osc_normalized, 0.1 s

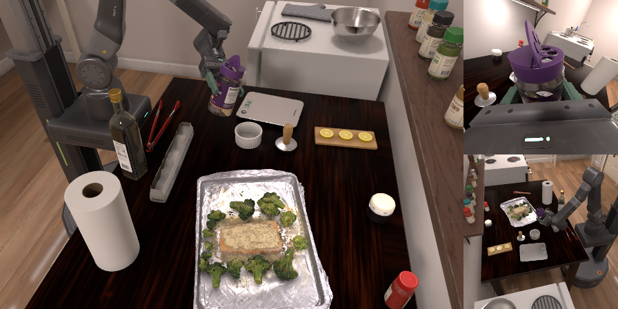R 531 -88 210, 50 -84 -23, -77 -55 33, 75. Base. Camera 734 -954 786, -16 71 -68, 98 22 0

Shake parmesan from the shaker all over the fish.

[-0.078, 0.124, -0.028, 0.048, -0.056, -0.021, -0.25, 0.000, 0.000, 0.000]
